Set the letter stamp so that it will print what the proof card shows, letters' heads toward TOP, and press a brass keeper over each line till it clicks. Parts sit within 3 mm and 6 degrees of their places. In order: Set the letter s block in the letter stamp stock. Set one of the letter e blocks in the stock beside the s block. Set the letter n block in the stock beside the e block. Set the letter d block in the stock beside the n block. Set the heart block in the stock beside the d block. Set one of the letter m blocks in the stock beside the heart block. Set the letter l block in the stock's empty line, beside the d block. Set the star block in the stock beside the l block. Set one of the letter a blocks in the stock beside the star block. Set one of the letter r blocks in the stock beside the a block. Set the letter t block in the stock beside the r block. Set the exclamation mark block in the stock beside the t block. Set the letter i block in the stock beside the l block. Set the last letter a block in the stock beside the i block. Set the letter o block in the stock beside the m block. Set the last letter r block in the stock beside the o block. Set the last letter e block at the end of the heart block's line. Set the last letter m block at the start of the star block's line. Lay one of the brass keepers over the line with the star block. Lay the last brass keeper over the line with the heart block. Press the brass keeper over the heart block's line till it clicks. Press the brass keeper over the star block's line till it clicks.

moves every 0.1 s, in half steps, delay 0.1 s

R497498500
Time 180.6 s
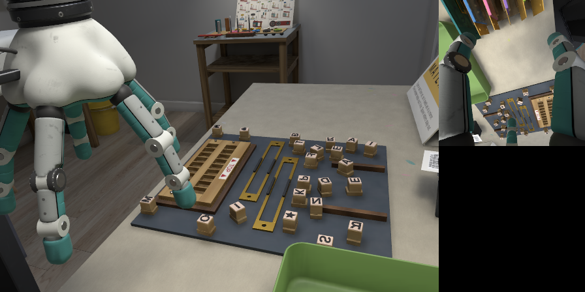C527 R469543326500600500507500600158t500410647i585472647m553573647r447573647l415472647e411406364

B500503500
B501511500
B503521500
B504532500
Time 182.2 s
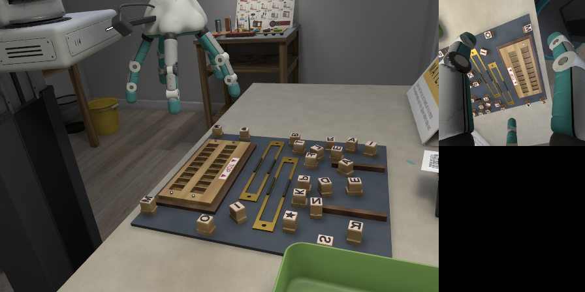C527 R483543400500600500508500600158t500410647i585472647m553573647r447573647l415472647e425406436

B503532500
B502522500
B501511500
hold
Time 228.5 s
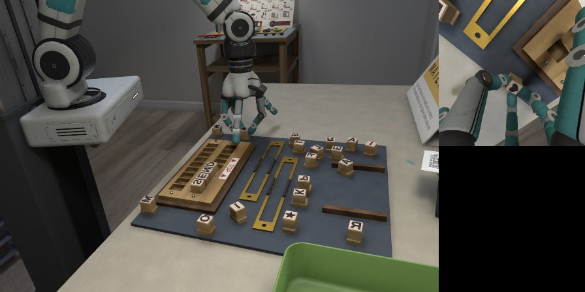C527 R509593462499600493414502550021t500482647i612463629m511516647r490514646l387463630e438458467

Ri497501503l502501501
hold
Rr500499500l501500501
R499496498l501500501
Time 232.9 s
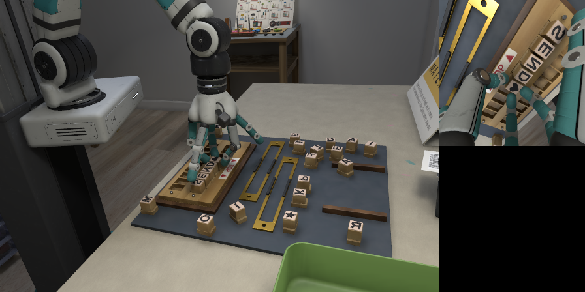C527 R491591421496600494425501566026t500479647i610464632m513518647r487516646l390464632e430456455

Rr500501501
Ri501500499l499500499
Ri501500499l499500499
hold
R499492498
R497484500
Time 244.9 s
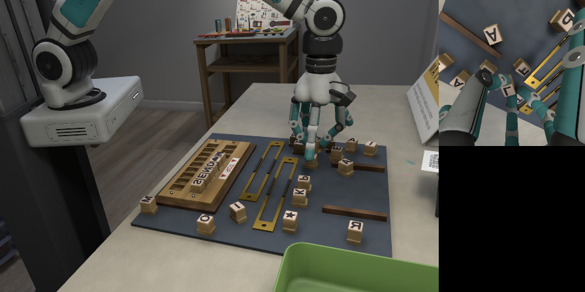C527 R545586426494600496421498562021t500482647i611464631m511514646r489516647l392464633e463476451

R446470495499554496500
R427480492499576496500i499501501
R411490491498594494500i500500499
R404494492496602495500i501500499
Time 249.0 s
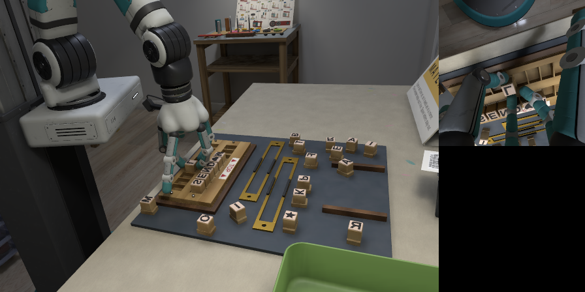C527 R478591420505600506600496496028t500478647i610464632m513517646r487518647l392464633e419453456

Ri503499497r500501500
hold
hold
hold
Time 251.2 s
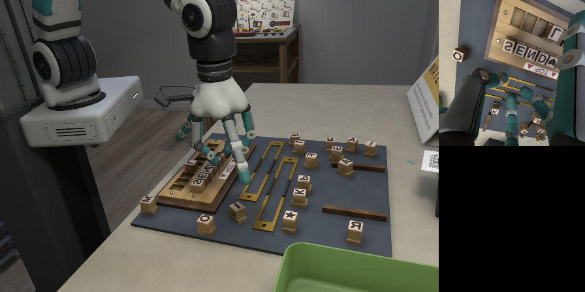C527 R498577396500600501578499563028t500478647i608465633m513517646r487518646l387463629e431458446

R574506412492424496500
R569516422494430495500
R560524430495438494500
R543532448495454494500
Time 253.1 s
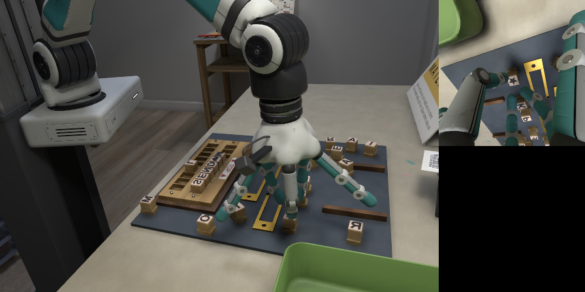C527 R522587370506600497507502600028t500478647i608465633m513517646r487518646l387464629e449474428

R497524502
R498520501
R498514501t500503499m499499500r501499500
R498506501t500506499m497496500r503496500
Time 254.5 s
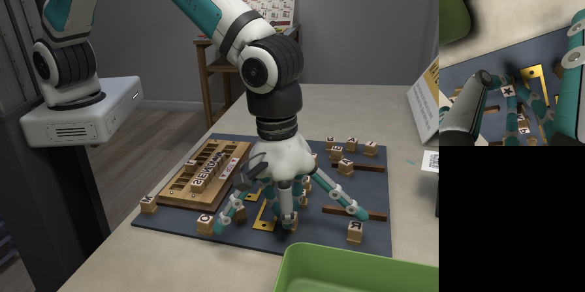C527 R520593370506600497507502600021t500482646i610464632m510514646r489516647l389464631e450476427

R498468501
R497458502500502500500i499500501
R488448514499510498500i500500499
R477444529497522500500
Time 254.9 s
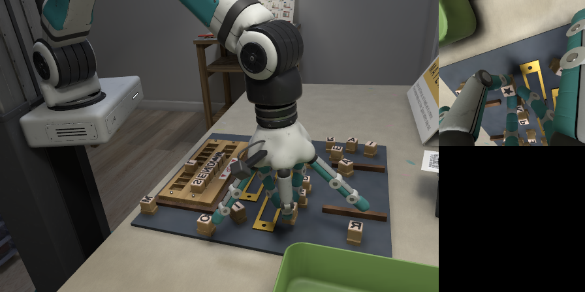C527 R520587371506600497507502600020t500482646i609464632m510514646r489516647l389464631e449473429

R462456553496540498500i499500500
R449472573496554498500
R439484585494564499500
R435490590493570500500
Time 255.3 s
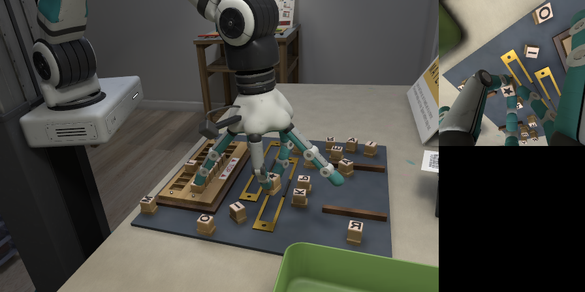C527 R513578381507599493535505594020t500482646i608465632m510514646r489516647l389464631e439463439

R435496593493572500500
R434498592493570500500
R434500589494570502500
R437502589494570505500
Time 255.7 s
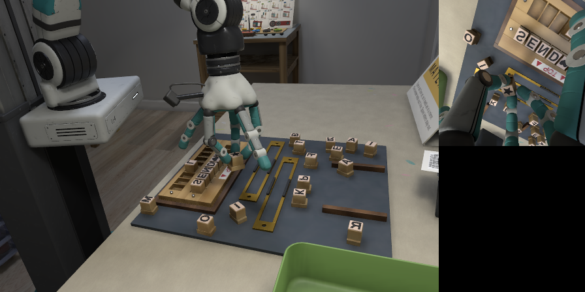C527 R499577401501599484577509563020t500482646i608465633m510514646r489516647l389464631e427455453

R439506585495568506500
R442512580496564505500
R452516566498554504500
R466522548498540504500
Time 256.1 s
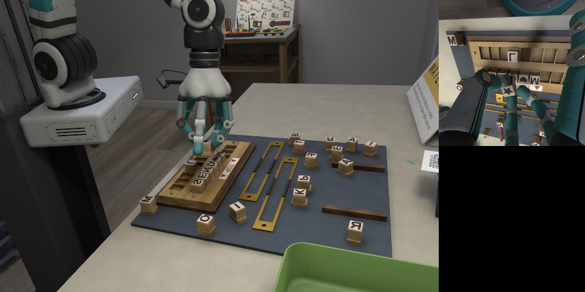C527 R485579419489598482598514517020t500482646i608465633m510514646r489516647l389464631e420452461

R479518528500524503500
R490510510
hold
hold
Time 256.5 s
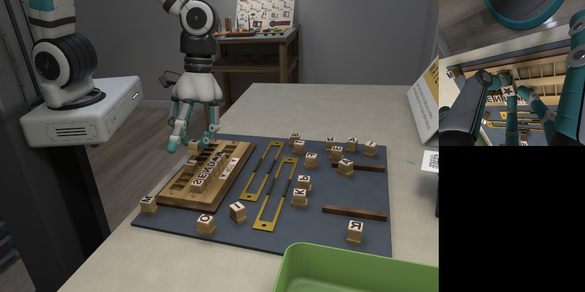C527 R480582427484597483599515497020t500482646i608465633m510514646r489516647l389464631e419452462

R500498500
hold
R499500498
R499512498502500499500
R499526498503498498500
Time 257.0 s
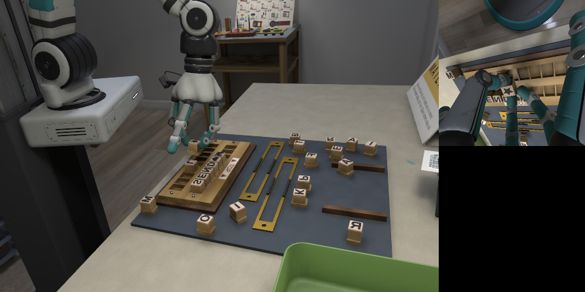C527 R480582426484597483599516498020t500482646i608465633m510514646r489516647l389464631e419452462

R499528498
R499520498
R499512498
R499508498
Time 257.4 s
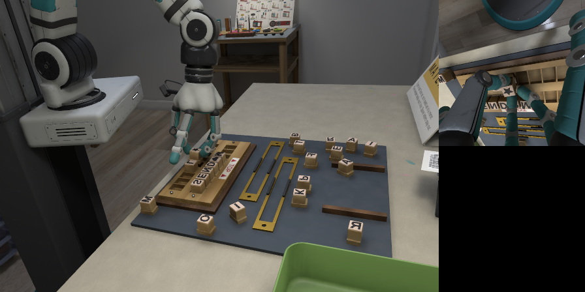C527 R480588426485598484599515499020t500482646i608465633m510514646r489516647l389464631e423453460

R503504500
R504502502500500497500
R500502500504500492500
R495506496509500486500i501500500r501498499l501501501
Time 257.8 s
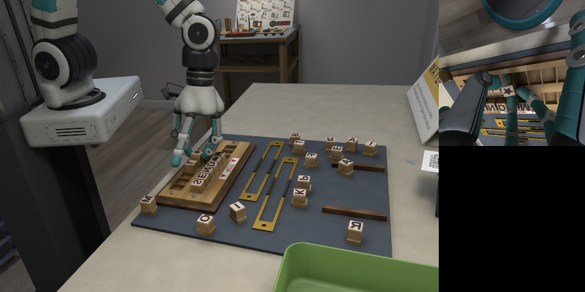C527 R481589427486598484599514499020t500482646i608465633m510514646r489516647l389464631e424454460

R490508493513500480500
R490508493515500479500t500501500
R494504495510500487500i499500500r500499500l499499499
Rt500499500r500501500
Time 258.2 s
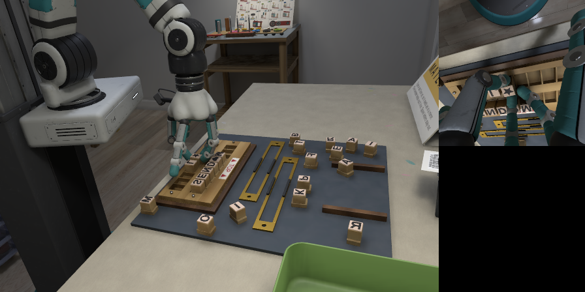C527 R480591426499600493600501499020t500482646i609464632m510514646r489516647l390464632e420453459

Rm501501500r499501500
Rt500499500r499501500
Rt500499500m501502500r499501500
Rt500498500m501502500r499502500
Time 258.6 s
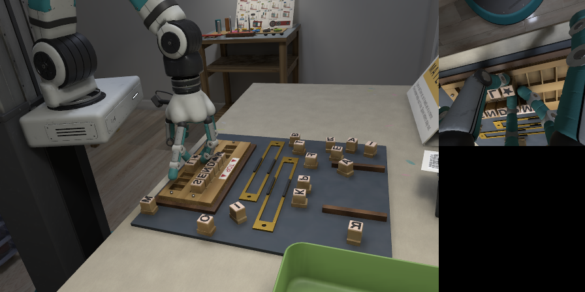C527 R480591426500600495600500499023t500481647i608465632m511514646r488517647l389463631e419452459

Ri501500500m502503500r499501500
Ri503499498l499500499
Rt500499500i503499498
Ri503499498
Rl498500498
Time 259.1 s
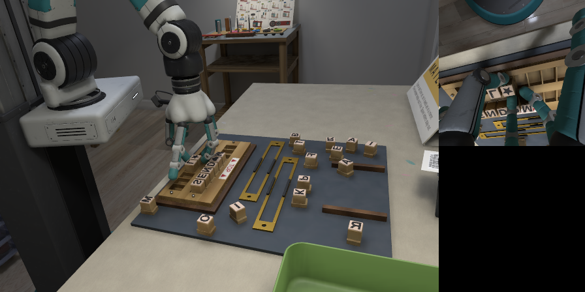C527 R480591426500600495600500499027t500479647i611463630m513517646r487518647l389464631e419452459

Rl497499497
hold
Ri501500499
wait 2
R499500498
hold
R499500498
hold
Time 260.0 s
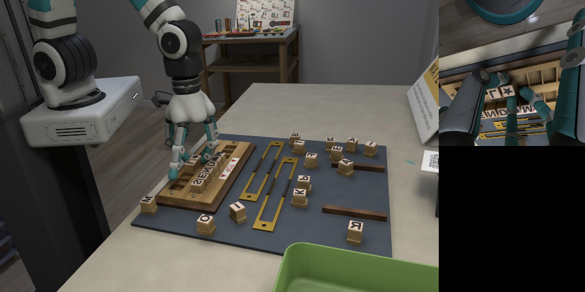C527 R480591426500600495600500499028t500478647i611464631m513518646r487518647l389464631e419453459

hold
R499492498
R499484498
R499474498
R502470499500498500500
R517474500500492500500
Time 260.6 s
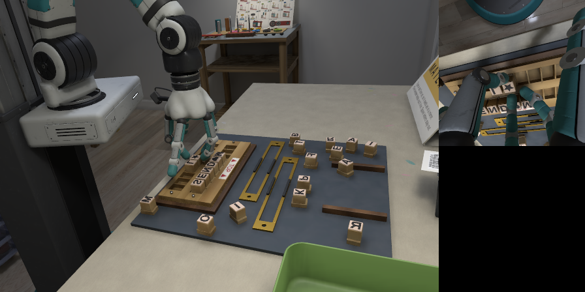C527 R480588425500600495600500499028t500478647i611464631m513518646r487518647l389464631e417452460

R537480503502484499500
R566488506503472500500
R592492506503460500500
R612496507504452499500
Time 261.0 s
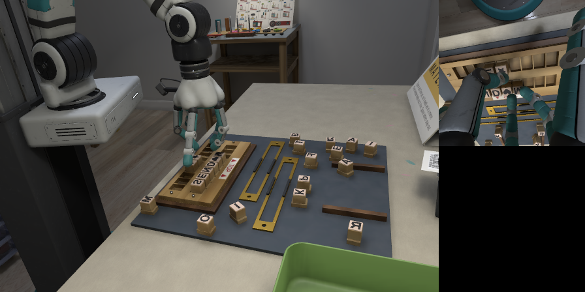C527 R488584426501600495599500512028t500478647i611464631m513518646r487518647l389464631e419452460

R625498507506446501500
R630500508506444501500
R629500509506444501500
R628498507506444501500
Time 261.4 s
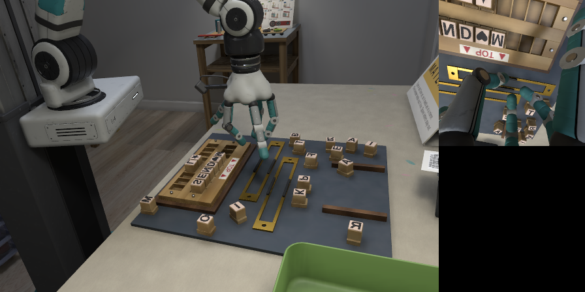C527 R515583428501600499587500549028t500478647i611464631m513518646r487518647l389464631e438459455

R628498507506444501500
R629500509506444501500
R626502509504444502500
R618504507503450500500
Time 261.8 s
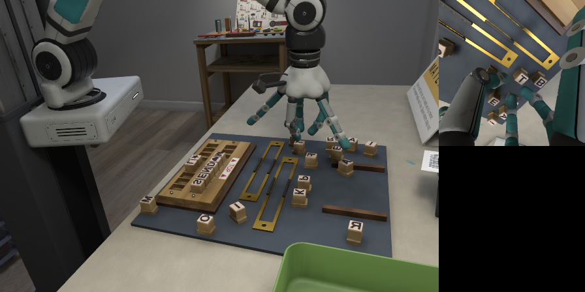C527 R543583430497600503559499581028t500478647i611464631m513518646r487518647l389464631e458472452

R602506507503456500500
R575508504502468499500
R550508503500478500500
R524504502
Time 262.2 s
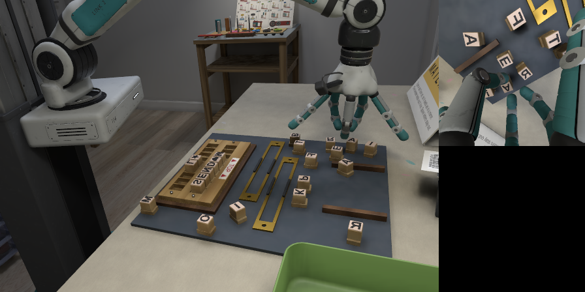C527 R565585431494600504530498596028t500478647i611464631m513518646r487518647l389464631e474489450

hold
R499496498500500497500
hold
hold
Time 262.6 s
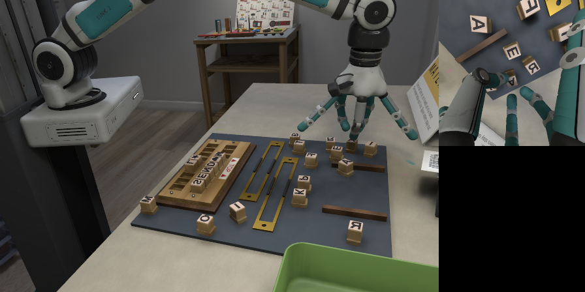C527 R568586432494600504525498597028t500478647i611464631m513518646r487518647l389464631e477493450

R492506503
R489514508
R492520506
R497524502
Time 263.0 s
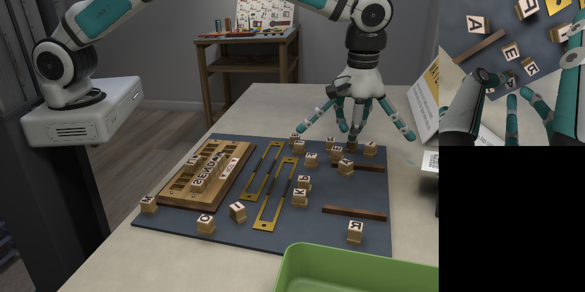C527 R567588432494600504525498597028t500478647i611464631m513518646r487518647l389464631e476492451

R497522500
R497514500t500502500m500499500r501498500l499500499
R499506498t500505500m498497500r503496500
R499502498r503496500
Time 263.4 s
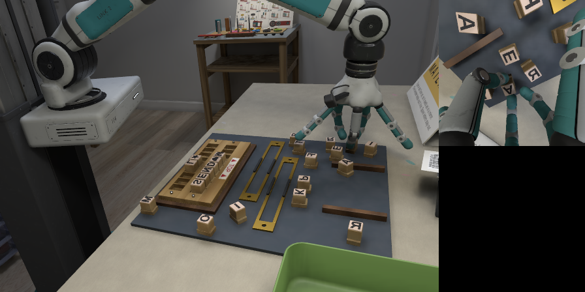C527 R567592433494600504525498597027t500479647i611464631m513517646r487518647l389464631e477494451

Rm497497500
Rt500501499i501500499m500501500r501499499
Rm501501500l499500499
Ri499500500
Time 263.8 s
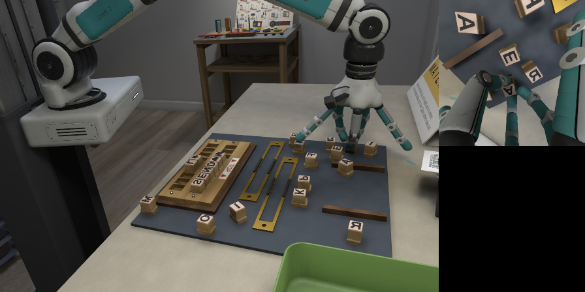C527 R567593432494600504525498597021t500482647i611464631m510515646r489516647l390464632e477494451

hold
hold
R498490501l498499498
R498480501r500498499
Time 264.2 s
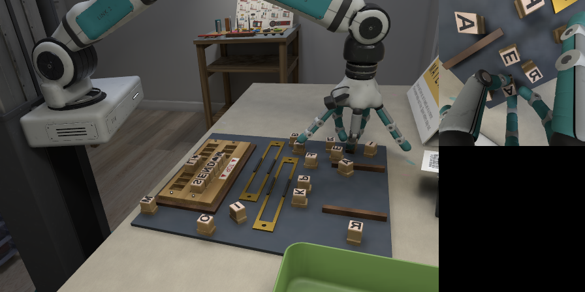C527 R567593432494600504525498597022t500482646i607465635m512516646r489516647l391465633e477494451

R497468500
R494460499
R482458499500508500500
R462462499497518500500
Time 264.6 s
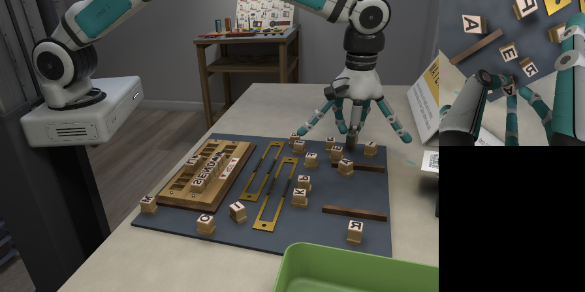C527 R567587433494600504525498597022t500482646i606465635m512516646r488516647l391465633e476491451

R433468497496530498500
R409478498494540499500
R390488497494548499500
R380494497493554500500
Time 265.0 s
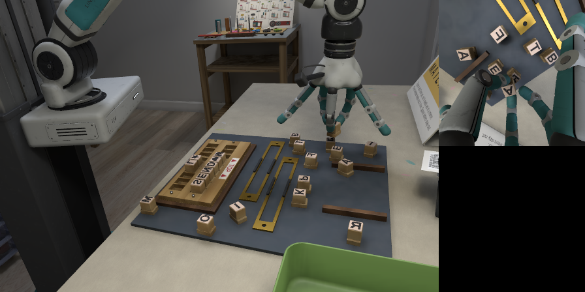C527 R554581432496600502545500589022t500482646i606465635m512516646r488516647l392465633e465477453

R375496496494558502500
R373498497494558502500
R373498497492558503500
R373498497494558505500
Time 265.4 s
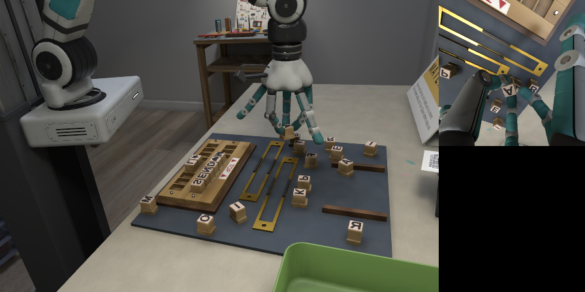C527 R527580432497600499578503563022t500482646i606465635m512516646r488516647l392465633e446463455

R376500497494558505500
R378500496494556505500
R386502497495552506500
R400504497496546505500
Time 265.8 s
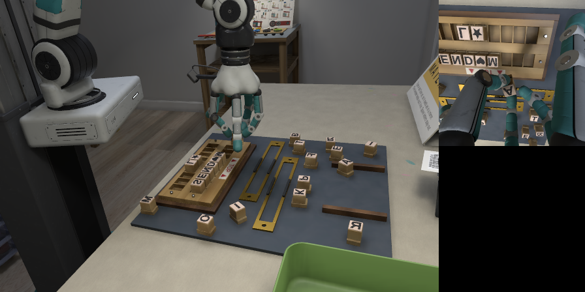C527 R500581432493600496597508524022t500482646i606465635m512516646r488516647l392465633e429455459

R426506498498534507500
R450506497499522506500
R476504498500510503500
hold
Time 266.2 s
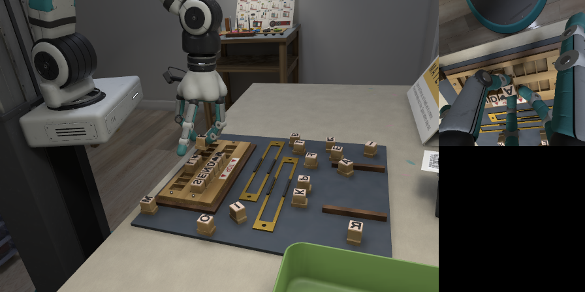C527 R483582431489599496599511497022t500482646i606465635m512516646r488516647l392465633e419452461

hold
hold
R499512498501498502500
R499524498500496503500
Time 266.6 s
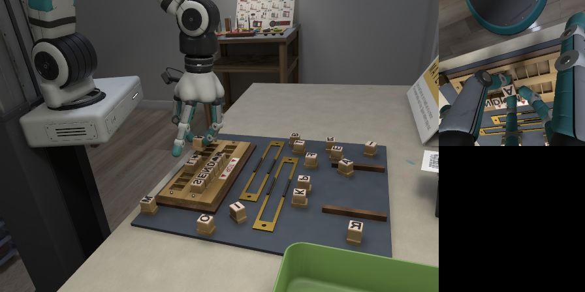C527 R482582431488599496599511496022t500482646i606465635m512516646r488516647l392465633e419452461

R500526500
R500522500
R497514500
R499508498
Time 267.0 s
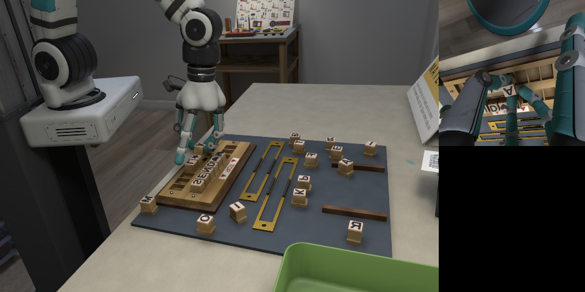C527 R482587431487599496599513498022t500482646i606465635m512516646r488516647l392465633e423453460

R501504502
R504502502502500499500
R500502500504500492500
R495504496509500486500r501499500
